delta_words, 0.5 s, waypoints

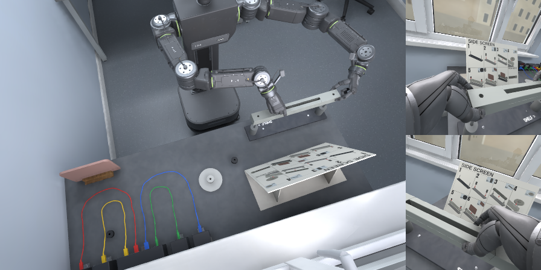R 290 955 500, 41 90 11, 29 -2 -96, 22, tips 13 16 104, 12 63 105, 5 38 53, -8 36 47, -18 35 43. L 527 960 567, -75 62 -23, -28 1 96, 22, tips 12 -14 104, 12 -60 105, 5 -37 53, -8 -36 47, -18 -35 43. Base. Camera 1135, -6 92 38, 100 6 0

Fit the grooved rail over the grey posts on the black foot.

R right 1 down 10 near 1 tipaway 0 close 15t502522494i503479495m500500500r500500500l500500500 L down 11 near 1 tipaway 0 close 15t503477495i503520494m500500501r500500500l500500500 B500500500
